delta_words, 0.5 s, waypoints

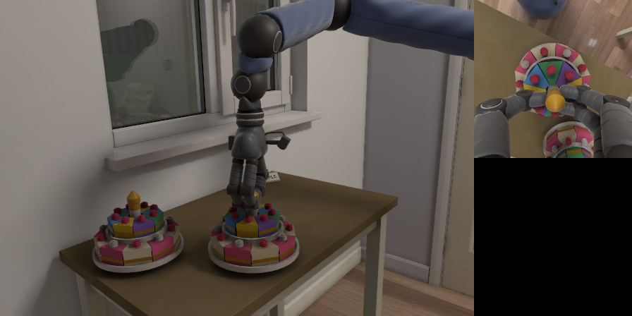R 21 316 808, -1 100 -4, -38 -4 -92, 16, tips 0 -20 158, 15 19 160, -15 18 160. Base. Camera 441, -1 25 97, 100 4 0

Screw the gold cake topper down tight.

R right 1 up 2 near 2 cw 52 close 15t500508496i500492496m500494496 B500500500
